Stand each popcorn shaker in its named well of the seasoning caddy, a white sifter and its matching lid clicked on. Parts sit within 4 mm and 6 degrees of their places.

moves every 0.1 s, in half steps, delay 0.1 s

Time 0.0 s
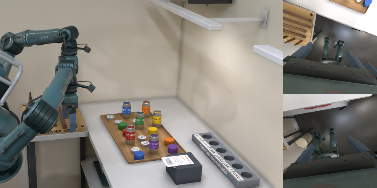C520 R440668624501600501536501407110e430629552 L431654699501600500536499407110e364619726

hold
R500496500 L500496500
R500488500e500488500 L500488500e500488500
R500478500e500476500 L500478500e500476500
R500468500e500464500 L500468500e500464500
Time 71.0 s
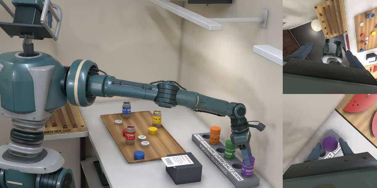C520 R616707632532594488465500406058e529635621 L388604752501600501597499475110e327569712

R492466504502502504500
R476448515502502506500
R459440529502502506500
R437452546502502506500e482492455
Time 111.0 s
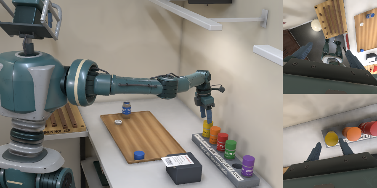C520 R587699720518598505527500404058e532640658 L388604752501600501597499475110e327569712

R407488541498500504492
R395498545498500506500
R395500545498500506500
R395502545498500506500
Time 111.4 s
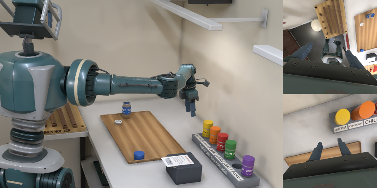C520 R564696730515599504527500404050e532639658 L388604752501600501597499475110e327569712

R397502543500500506500
R397502543498500506500
R395502545498500506500
R395506545498500506500e489498540
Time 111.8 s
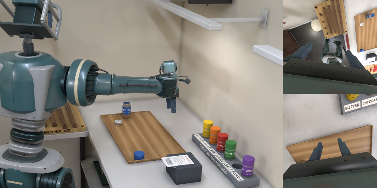C520 R545697739511599503527500404050e532640662 L388604752501600501597499475110e327569712

R395512543498500506500e486502549
R399522543498500506500e484508547
R401532541498500506500e480520549
R401534541500500506500e476520555
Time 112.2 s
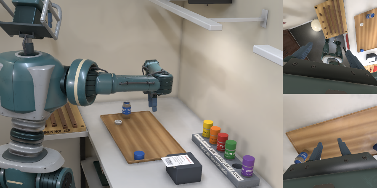C520 R524700748507600502527500404050e529641672 L388604752501600501597499476110e327569712

R401536541500500506500
R403538539498500506500
R401538541
R405536541500500504500
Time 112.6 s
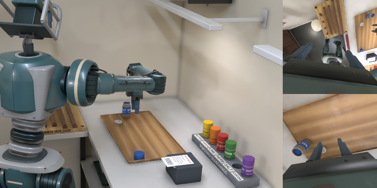C520 R503708757504600501527500404050e523645684 L388604752501600501597499475110e327569712

R411534537500500506500
R433526528
R455518520500500504500
R478510509
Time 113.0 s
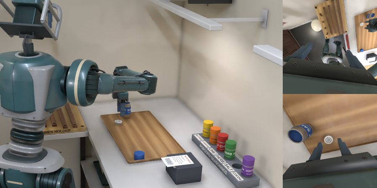C520 R486714764501600500527500404050e514650695 L388604752501600501597499475110e327569712

R494502502
hold
hold
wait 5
R500512502
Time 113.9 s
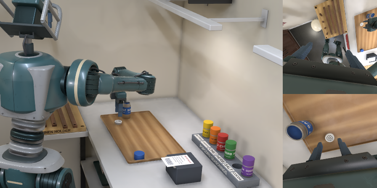C520 R484715765500600500527501404050e512651696 L388604752501600501597499475110e327569712

R500528502
R500542500
R500546500
R498540500
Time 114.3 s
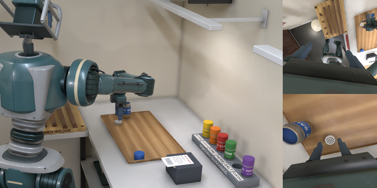C520 R485721765500600500527500404050e511653697 L388604752501600501597499475110e327569712

R500528500
R500516498
R500506500
hold
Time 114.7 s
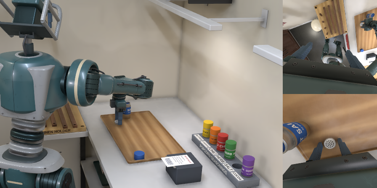C520 R485726765500600500527500404050e510656697 L388604752501600501597499475110e327569712

R500498500500500500460
R500500500500500500460
R500502500500500500460
R500502500500500500461
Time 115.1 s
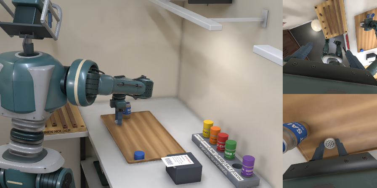C520 R485726765500600500527500404037e510656697 L388604752501600501597499475110e327569712

hold
hold
R500482502
R502460502
R504428508
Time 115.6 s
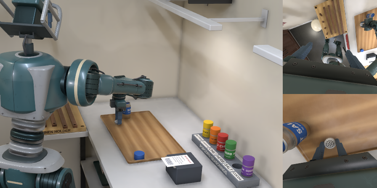C520 R484725765500600500527500404036e510655697 L388604752501600501597499475110e327569712

R508410514498500500500
R519402531
R530412549
R540438567
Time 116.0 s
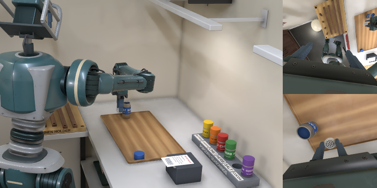C520 R487708769500600500527500404036e511648699 L388604752501600501597499475110e327569712

R545460577
R540478567
R528490547
R515498524
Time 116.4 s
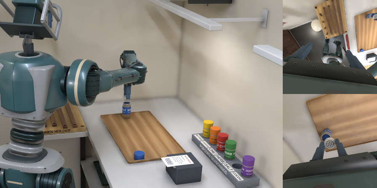C520 R495697783499600499527500404036e501642709 L388604752501600501597499476110e327569712

hold
hold
hold
hold
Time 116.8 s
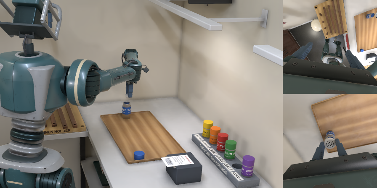C520 R497697786500600500527500404036e497641711 L388604752501600501597499475110e327569712

hold
R496510500
R492520498
R490526496
R490528496
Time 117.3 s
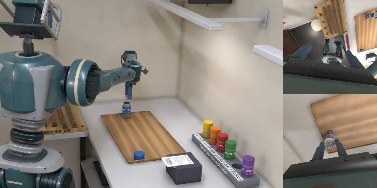C520 R496700786500600500527500404036e497643711 L388604752501600501597499475110e327569712

R492530498
R496528500
R500526500
R500526500
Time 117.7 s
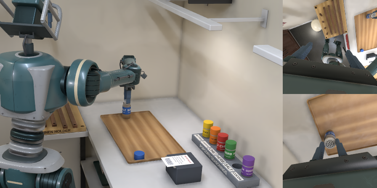C520 R495706785500600500527500404036e497645711 L388604752501600501597499475110e327569712

R502528498
R502534498
R502536498
hold
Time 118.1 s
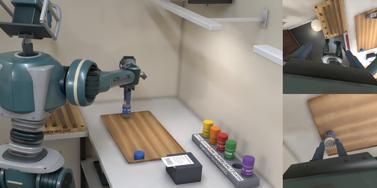C520 R495706785500600501527501404036e496646711 L387604751501600501597499475110e327569712

R502534500
hold
hold
R502520500
R502510500
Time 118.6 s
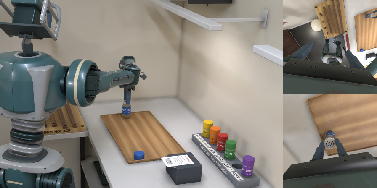C520 R495706785500600501527500404036e496646711 L387604751501600501597499475110e327569712

R502504500
R502502500500500500522
hold
R500500500
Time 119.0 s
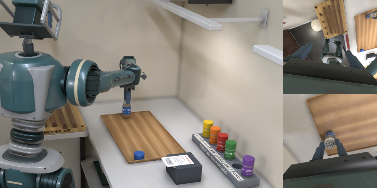C520 R495706785500600500527500404041e497646711 L388604752501600501597499476110e327569712

hold
hold
hold
R502486494500506498500
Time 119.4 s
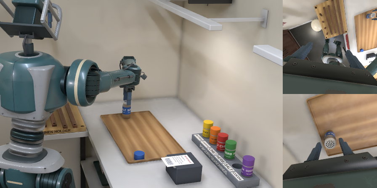C520 R495706785500600500527500404058e497646711 L388604752501600501597499475110e327569712

R504470486500516498500
R507460462500526496500
R512460436500532494500
R515468413500534494500
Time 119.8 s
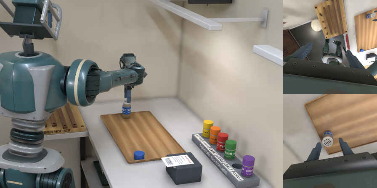C520 R495701782502600500517500401058e502644707 L388604752501600501597499475110e327569712

R517480401500536496500
R517490395500538496500
R516496393498538494500
R516500393498536494500
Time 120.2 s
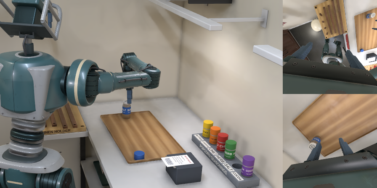C520 R498696762505600500490501400058e519642691 L388604752501600500597499475110e327569712

R516504393498536496500
R516508393498536496500
R516512393496536496500
R515514395496536494500
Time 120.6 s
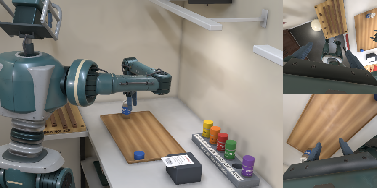C520 R502697739509600498465501406058e528642673 L388604752501600500597499475110e327569712

R515518395496536494500
R517522395496536496500
R517526395496536496500
R515528397496536496500
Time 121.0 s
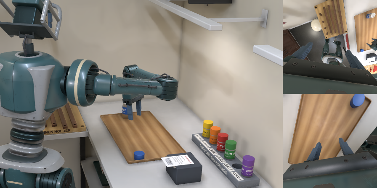C520 R505701714511599492439501421058e533641650 L388604752501600500597499475110e327569712

R513530400494536496500
R513532400494536496500
R515534399496536496500
R513534406496536498500
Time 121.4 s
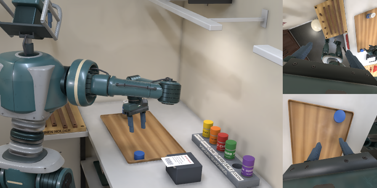C520 R507707695511599487422500438058e533638637 L388604752501600500597499476110e327569712

R511532414496534498500
R508524434496528498500
R507516456496520498500
R503508478498510500500
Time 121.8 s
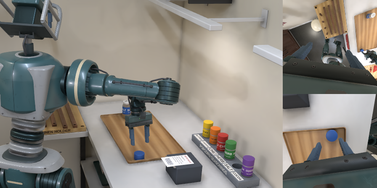C520 R509714677509598482409501458058e530633623 L388604752501600501597499475110e327569712

R500502492498504500500
R500500500
hold
hold
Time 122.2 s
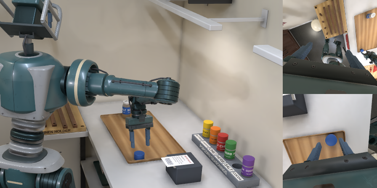C520 R510715674508598480407500463058e530632621 L388604752501600501597499475110e327569712

hold
R498514498
R496530498
R498542498
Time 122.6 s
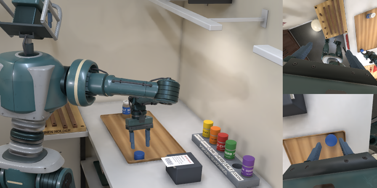C520 R510717674508598480407500463058e530632622 L388604752501600501597499475110e327569712

R498546498
R498540498
R498528500502500500460
R500516500500500500460
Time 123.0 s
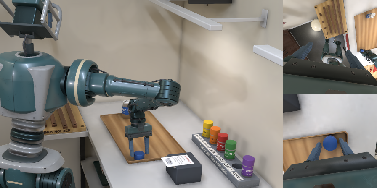C520 R509725674508598480407500463058e531634626 L388604752501600501597499475110e327569712

R500508500500500500460
R500502500500500500460
R500502500500500500490
R500502500500500500490
R500502500500500500490
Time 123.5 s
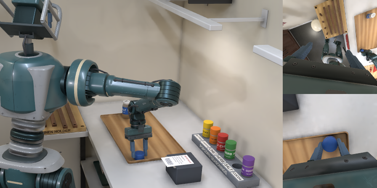C520 R509726674508598480407500463045e531635626 L388604752501600501597499475110e327569712

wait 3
R500500500
R500496502500498500500
R500480502500494500500
R500462508500490500500
R499442524500484500500
R497428542500480500500
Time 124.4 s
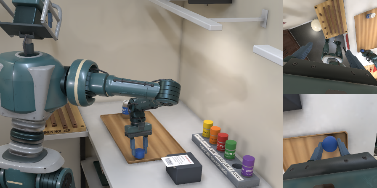C520 R509722675509598481409500459045e531634625 L388604752501600501597499475110e327569712

R492430564500478500500
R491440582500478500500
R489456596500476500500e515526586
R487466604500476502500e509522600
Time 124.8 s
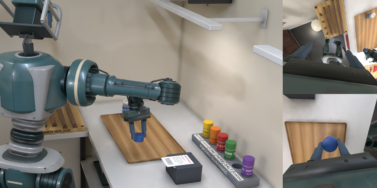C520 R508707690512598483417501444045e533638637 L388604752501600501597499475110e327569712

R486476607500478500500e503520602
R486482607500478500500e495514604
R486488609500476500500
R488488608502476500500
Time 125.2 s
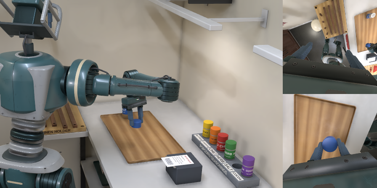C520 R505702710514598484427500432045e533641654 L388604752501600501597499476110e327569712

R488488608502476500500
R488488606502478500500
R486488609500478500500
R486490607500478500500
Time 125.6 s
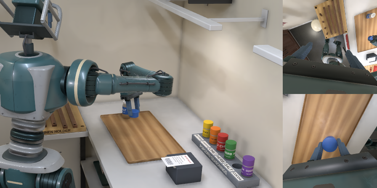C520 R503700733517598487439500420045e528642674 L388604752501600501597499475110e327569712

R488488606502476500500
R488488608502476500500
R488490608502476500500
R486490609502476500500
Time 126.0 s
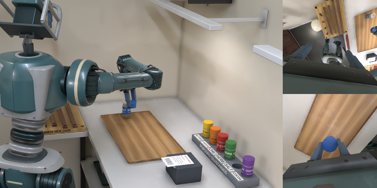C520 R500696759519598490456499410045e514642697 L388604752501600501597499475110e327569712

R487490604502476500500
R489490596502478500500
R492492574502482500500
R496496550502486498500
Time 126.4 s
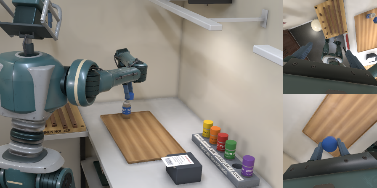C520 R498694778520598493469499405045e501640709 L388604752501600501597499475110e327569712

R501498526
R500500508
hold
hold
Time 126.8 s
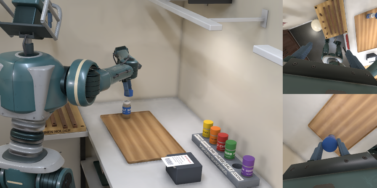C520 R497693785521598495475500403045e494639713 L388604752501600501597499475110e327569712

hold
hold
R498512500
R494522500
R490530502
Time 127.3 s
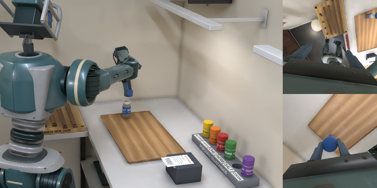C520 R497694785521598495475500403045e494640713 L388604752501600501597499475110e327569712

R490532502
R494534500
R498532500
R500530500
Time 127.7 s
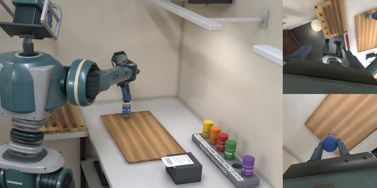C520 R495701785521598495475500403045e492643714 L388604752501600501597499476110e327569712

R500532498
R500532500
R500530500
R498530500
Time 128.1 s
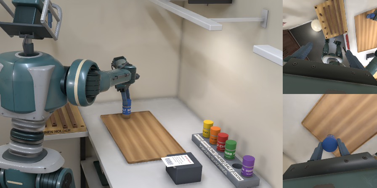C520 R495707785521598495475500403045e491646714 L388604752501600501597499475110e327569712

R500536498
R500538498
hold
hold
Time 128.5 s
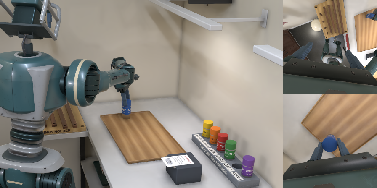C520 R495708785522597496475501403046e490646714 L387604751501600501597499475110e327569712

hold
R500518498
R502500498
R506484492
R513468480
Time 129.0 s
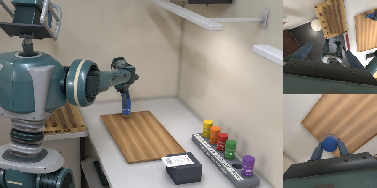C520 R495708785521598495475500403045e492646713 L388604752501600500597499476110e327569712

R533458457500502502500
R550462434
R563472420500502500500
R567480412
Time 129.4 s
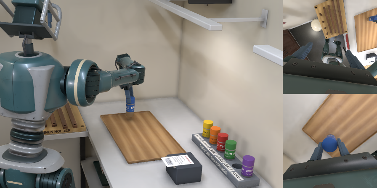C520 R501701777520598495475500403045e504643706 L388604752501600501597499475110e327569712

R569486408498502500500
R567490408
R569494408498502500500
R569496408500502500500
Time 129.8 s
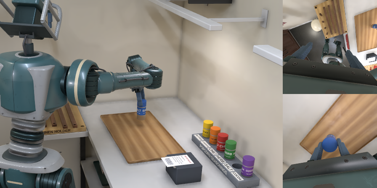C520 R515698757520598495474500403045e521641688 L388604752501600501597499475110e327569712

R569496408500502500500
R567496408500502500500
R567494408498502500500
R567494410498502500500
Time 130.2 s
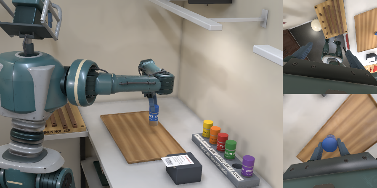C520 R530697737520598495473501404045e530640667 L388604752501600500597499475110e327569712

R569496410500504500500
R569496410
R569496408
R567494410498502500500
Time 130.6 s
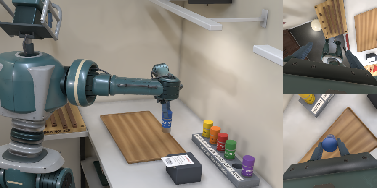C520 R544696718520598494471500404045e533638647 L388604752501600500597499475110e327569712

R567494408
R567496408
R567496408500502498500
R569494410
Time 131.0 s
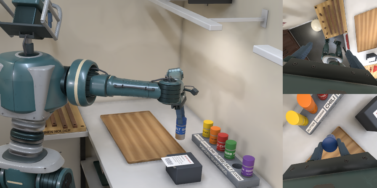C520 R558695698520598493470500405045e532635629 L388604752501600501597499475110e327569712

R569494408500502500500
R567496408e482496447
R567496408500502500500e480500453
R569496412
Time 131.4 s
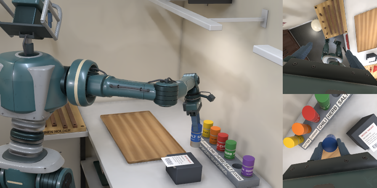C520 R572695678520598494469500405045e528632616 L388604752501600501597499475110e327569712

R573496412498502498500
R575494417498502498500
R584494423500504500500
R588496433
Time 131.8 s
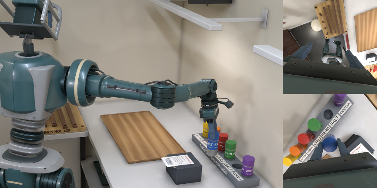C520 R587694659520598493467500405045e525631610 L388604752501600501597499475110e327569712

R592498453
R593498473
R576498491498502498500
R552500502
